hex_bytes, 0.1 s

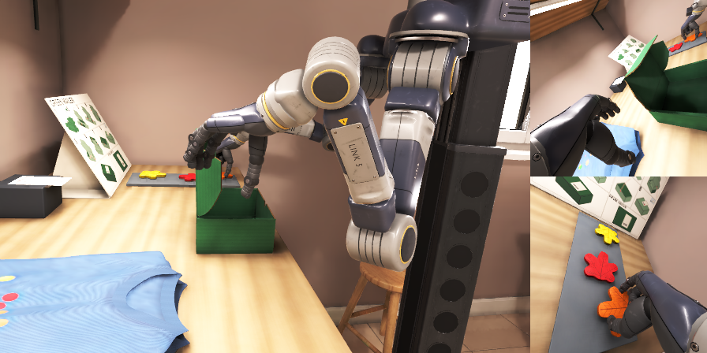R -141 306 1286, 0 100 0, -95 0 31, 28, tips 16 21 123, 16 83 126, 6 45 63, -10 42 56, -22 42 51. L -54 138 578, -25 95 18, 78 31 -54, 78, tips 15 0 125, 21 -93 126, 4 -93 126, -12 -94 121, -27 -93 108. Base. Camera 331, 2 23 97, 100 -7 0

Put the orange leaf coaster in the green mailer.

8147F072E8087FD7F3DEF80182D7F78037DA7F980080080080080080080080080080080080080080080031B800800800800800800800800800800800800800800800800800800
